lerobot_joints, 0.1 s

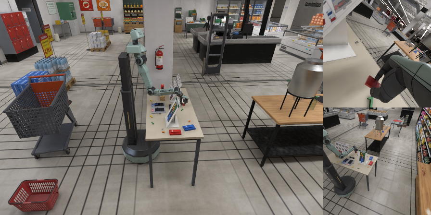R joints 20 12 95 28 -81 -47, 607 -83 931, 0 0 -100, 88 48 0, 13, tips 20 33 148, 21 77 150, 9 54 76, -13 52 68. Torso joints 774. Base. Camera 322 -2141 2133, 0 85 -52, 100 0 0
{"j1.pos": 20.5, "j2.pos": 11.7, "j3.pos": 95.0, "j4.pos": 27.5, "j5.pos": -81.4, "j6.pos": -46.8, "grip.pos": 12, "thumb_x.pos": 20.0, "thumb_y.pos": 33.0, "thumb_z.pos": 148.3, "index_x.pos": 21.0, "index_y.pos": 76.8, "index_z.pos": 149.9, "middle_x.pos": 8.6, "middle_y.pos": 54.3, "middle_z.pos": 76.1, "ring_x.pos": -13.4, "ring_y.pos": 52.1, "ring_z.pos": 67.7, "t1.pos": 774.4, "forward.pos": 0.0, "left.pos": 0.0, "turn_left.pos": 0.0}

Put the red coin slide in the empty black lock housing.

{"j1.pos": 20.7, "j2.pos": 11.0, "j3.pos": 95.9, "j4.pos": 26.8, "j5.pos": -80.8, "j6.pos": -45.1, "grip.pos": 0, "thumb_x.pos": 21.3, "thumb_y.pos": 45.0, "thumb_z.pos": 145.6, "index_x.pos": 22.6, "index_y.pos": 65.1, "index_z.pos": 146.8, "middle_x.pos": 8.6, "middle_y.pos": 54.4, "middle_z.pos": 76.2, "ring_x.pos": -13.4, "ring_y.pos": 52.2, "ring_z.pos": 67.7, "t1.pos": 774.4, "forward.pos": 0.0, "left.pos": 0.0, "turn_left.pos": 0.0}
